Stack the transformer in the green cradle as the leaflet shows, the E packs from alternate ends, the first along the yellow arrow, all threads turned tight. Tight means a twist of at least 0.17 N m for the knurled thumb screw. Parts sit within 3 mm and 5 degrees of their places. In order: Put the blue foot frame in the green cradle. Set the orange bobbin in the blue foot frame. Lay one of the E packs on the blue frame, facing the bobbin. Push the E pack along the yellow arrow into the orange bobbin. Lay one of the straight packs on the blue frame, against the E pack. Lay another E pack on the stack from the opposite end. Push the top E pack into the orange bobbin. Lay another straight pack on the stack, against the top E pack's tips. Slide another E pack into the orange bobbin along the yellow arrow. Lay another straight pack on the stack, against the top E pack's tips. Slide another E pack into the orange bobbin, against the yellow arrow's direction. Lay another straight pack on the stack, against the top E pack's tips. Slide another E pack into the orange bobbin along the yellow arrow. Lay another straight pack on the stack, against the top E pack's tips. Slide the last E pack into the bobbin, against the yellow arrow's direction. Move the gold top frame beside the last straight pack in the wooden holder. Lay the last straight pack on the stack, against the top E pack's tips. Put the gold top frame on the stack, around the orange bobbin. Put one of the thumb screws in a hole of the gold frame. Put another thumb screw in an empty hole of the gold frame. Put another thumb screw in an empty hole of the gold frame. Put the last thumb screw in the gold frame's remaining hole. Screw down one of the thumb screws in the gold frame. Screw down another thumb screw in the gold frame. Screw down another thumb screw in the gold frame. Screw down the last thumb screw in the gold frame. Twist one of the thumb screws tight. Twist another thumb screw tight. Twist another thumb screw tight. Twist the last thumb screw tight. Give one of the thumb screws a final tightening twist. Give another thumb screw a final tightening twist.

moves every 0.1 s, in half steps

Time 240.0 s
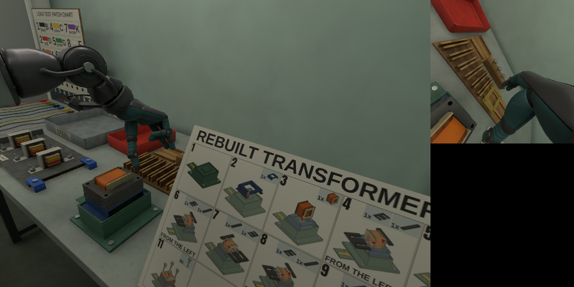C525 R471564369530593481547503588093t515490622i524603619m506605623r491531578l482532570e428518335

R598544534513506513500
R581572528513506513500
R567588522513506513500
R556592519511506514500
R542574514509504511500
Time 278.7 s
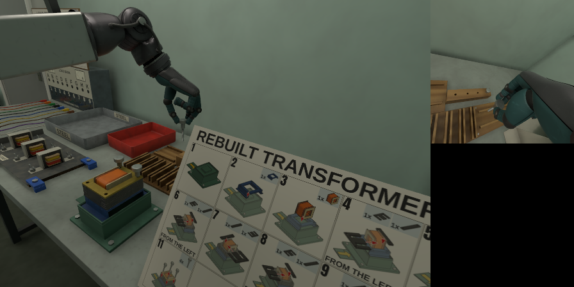C525 R480548388500600500597500526013t515532621i523560622m506561623r492528565l483531557e439503357

R416498425498520501500r500501498
R415502423498520501500
R416502425498520501500
R418502424499520503500
R418504424499520503500
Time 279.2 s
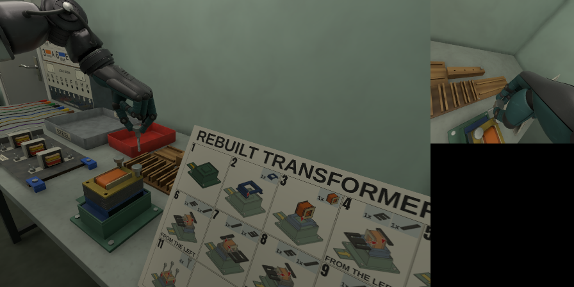C525 R456547367501600501600499507013t515532621i523560622m506561622r492529564l483531557e415503340

R419508425498520501500
R424512429498520501500
R438528442497516502500
R456540459497514502500
R476536480
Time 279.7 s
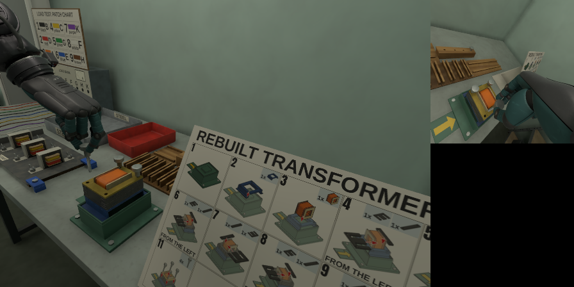C525 R438553349500600500599500490013t515532621i523560622m506561622r492529564l483531557e397509327

R493526493499504503500
R499512498t501513495i499493498m500493497
R502504499500500500500t500511497i499495499m500494498
hold
R501500502
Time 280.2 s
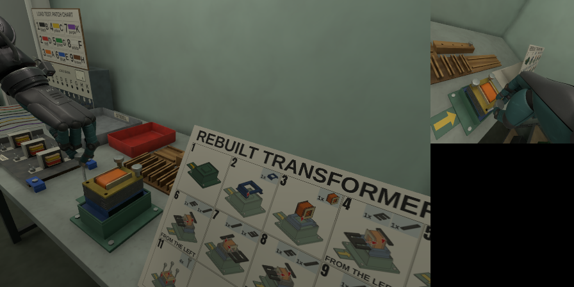C525 R436556348500600500599500488014t515532622i523561623m506561623r492529564l483531557e396511326

hold
R503502501503500501500
R504506500504500500500
R504508500504500500500
R504512500504500500500
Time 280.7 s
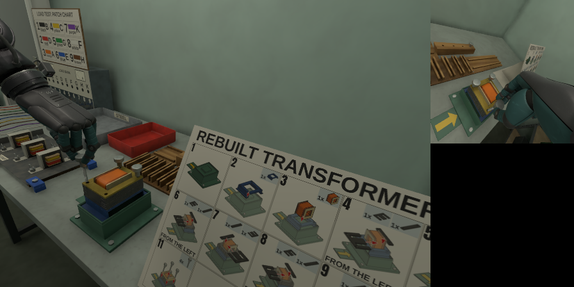C525 R436557348500600502599500488014t515531622i523560622m506561623r492529564l483531557e396512325

R503516501
R501520502
R501522502
R502524499
R502524499
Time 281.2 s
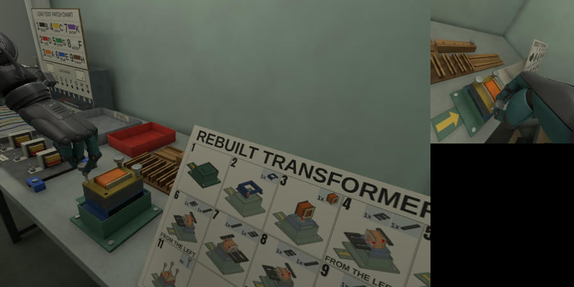C525 R437563348500600504599500488014t515531622i523560622m506561623r492529564l483531557e396517324

R503520501
R503516501
R503510501
hold
R500502500t501513495i499494498m500493497
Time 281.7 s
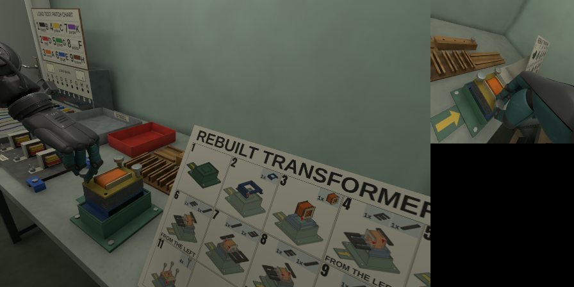C525 R437567349500600504599500488014t515531622i523561622m506561623r492529564l483531557e396520324

Rt501515494i499493498m500492496
Rt502516494i499491498m500491496
Rt501512496i499493498m500493497
Rt500504499i499498499m500498499
Rt500499500i500501500m499500500r500500501
Rm500501500r500499500
Rt500499500i500501500m500501500r500500499
Rt500499500i500502500m500501500r500500499
Rt500497500i499504500m500503500
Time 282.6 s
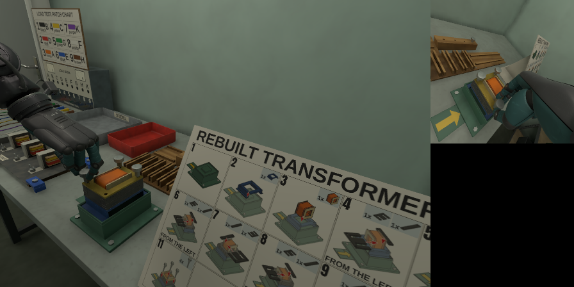C525 R436567348500600504599500488018t515530622i524563623m506563623r492529565l483531557e396520324

R503500501t500493500i500511500m500509500r500500503l500500503
Rt500492500i500512500m500511500r500499505l500500504
Rt500494500i501508500m500508500r499501509l500500509
Ri500501499m500503500
Rr499501505l500501508
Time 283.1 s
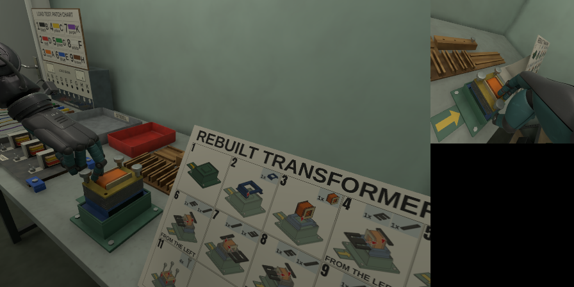C525 R437567348500600504599500488037t515522622i524574623m506574623r492529573l483531564e396520324

Rr500501503l500501506
Rr500501503
hold
R503492501r500501501l500501502
R505482504
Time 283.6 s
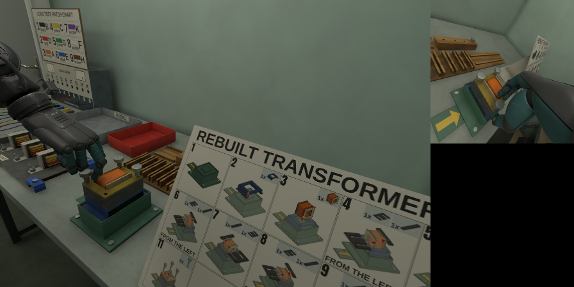C525 R437566348500600504599500488036t515522622i524573623m506573623r492531578l482532569e396519324

R517472513500496500500
R536466525500490500500
R559474543498486501500
R580488559498482501500
R592496566499480498500
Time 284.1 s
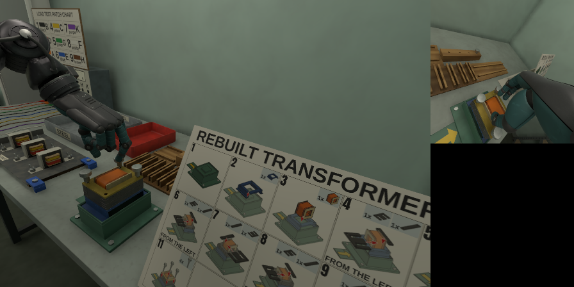C525 R446559356500600503600501497036t515522622i524573623m506573623r492531578l482532570e408513332

R596500568499480498500
R597502570500480500500
R597500570502480499500
R596500568501480497500
R596502568499478498500
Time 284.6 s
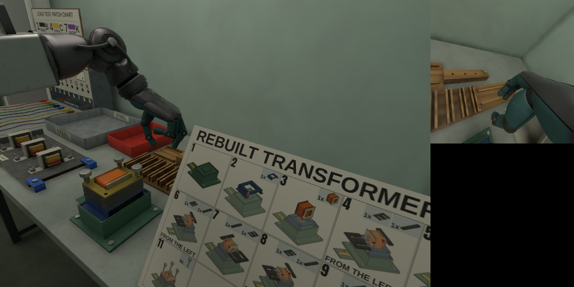C525 R475559377499600501598500518036t515522622i524573623m506573623r492531578l482532570e433512347

R596502568500478500500
R595506566502480499500
R585524563501480497500
R575544553501480497500
R560566545500480500500
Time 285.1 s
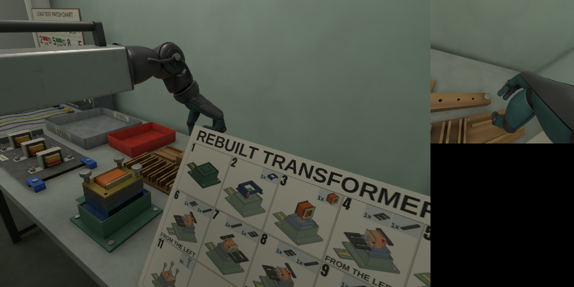C525 R499564394500600500593500537036t515522622i524573623m506573623r492531578l482532570e458516361

R548580536500482500500
R533566524502486499500
R520542514502492499500
R508522505500496500500
hold
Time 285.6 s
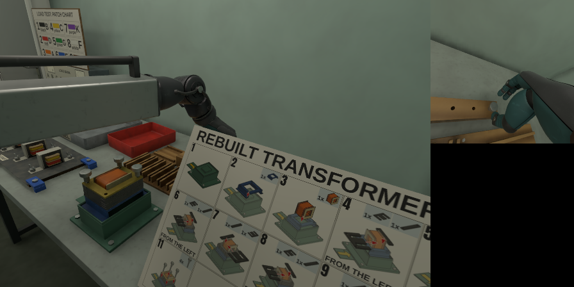C525 R508578400499600500588501547036t515522622i524573623m506573623r492531578l482532570e468528365

hold
hold
hold
hold
R501506502
R501514502
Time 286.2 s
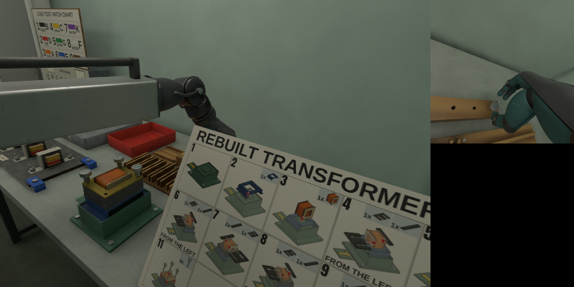C525 R508579400499600500588501547036t515522622i524573623m506573623r492531578l482532570e468529365

R500522500502500499500
R500528500
R500524500
R500512500499500498500
R500504500
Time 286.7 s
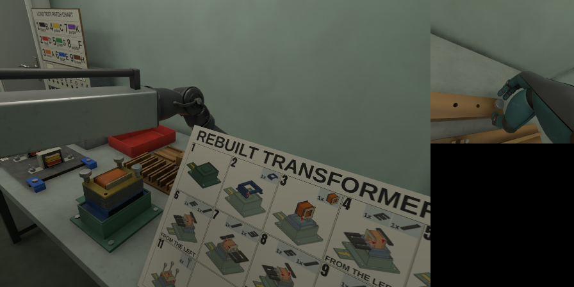C525 R508584400500600500588500547036t515522622i524573623m506573623r492531578l482532570e467534365

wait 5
R499500498
hold
hold
hold
Rt500503500i500498500m500496500
Rt500504500i500496500m500495500
